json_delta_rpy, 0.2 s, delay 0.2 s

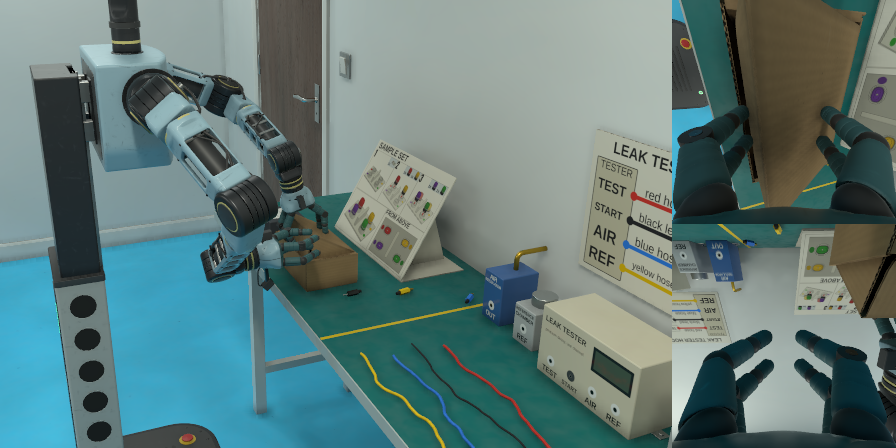R 394 -212 173, 100 1 7, -1 100 0, 23, tips 19 -20 131, 19 20 131, -19 20 131, -19 -20 131. L 461 -11 111, 26 0 -97, 97 1 26, 73, tips 19 46 131, 19 -44 131, -19 -44 131, -19 46 131. Base. Camera -181 -1689 831, 37 86 -36, 92 -40 1

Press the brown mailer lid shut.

{"left": {"position": {"x": -4.2, "y": 0.1, "z": -2.4}, "rotation": {"roll": -0.1, "pitch": 4.8, "yaw": 0.0}, "grip": 0.50, "thumb": {"thumb_x": 0.0, "thumb_y": -3.6, "thumb_z": -0.6}, "index": {"index_x": 0.0, "index_y": 4.5, "index_z": 0.0}, "middle": {"middle_x": 0.0, "middle_y": 4.7, "middle_z": 0.0}, "ring": {"ring_x": 0.0, "ring_y": -5.4, "ring_z": -0.6}}}
